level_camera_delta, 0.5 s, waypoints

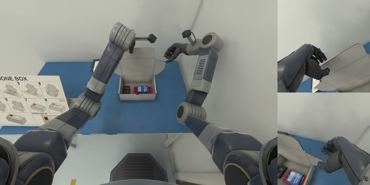R 164 424 536, -57 82 0, -1 0 100, 31, tips 15 24 124, 21 70 126, 4 70 125, -12 70 122, -27 73 109. L -39 354 530, -1 94 34, 1 34 -94, 26, tips 15 -27 124, 21 -67 125, 4 -68 125, -12 -67 122, -27 -70 109. Base. Head 0 55. Camera 1445, 0 82 57, 100 0 0

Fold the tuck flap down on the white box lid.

R500500500500500500501t500500500i500500500m500499500l500500500 L500512500500500500489t500493499i500505499m500504500r500506500l500507500 B500500500
